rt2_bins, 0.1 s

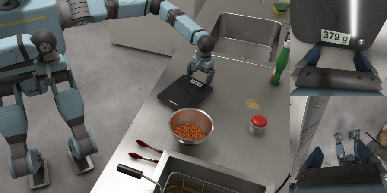R 503 90 261, 0 0 -100, 0 -100 0, 94. L 407 739 20, 6 -12 -99, -90 -44 0, 94. Camera 1401 62 956, -69 28 -67, 38 92 -1

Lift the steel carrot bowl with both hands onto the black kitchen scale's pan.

0 128 128 128 128 128 128 0 130 117 128 127 128 131 0
